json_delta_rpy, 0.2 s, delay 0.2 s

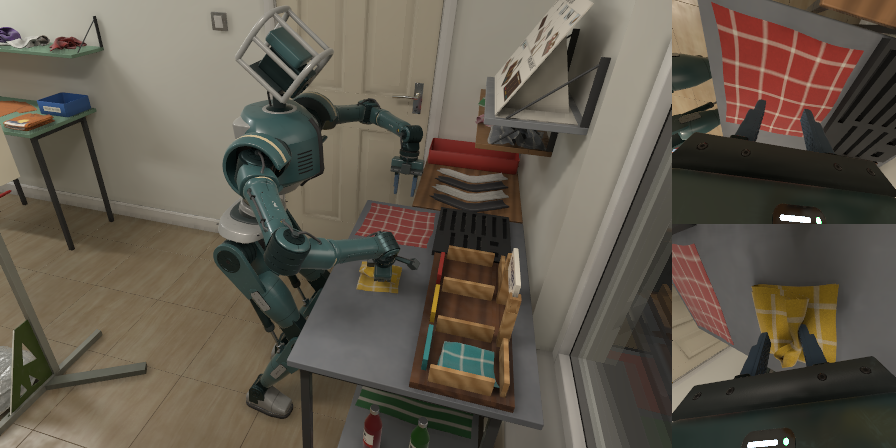R 393 -126 799, -11 56 -82, 18 -80 -57, 40. L 387 260 875, -1 -16 -99, 100 0 -1, 50. Base. Camera 570 -1210 1629, -24 82 -52, 96 30 2

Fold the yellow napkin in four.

{"right": {"position": {"x": 0.7, "y": -4.9, "z": 1.8}}}
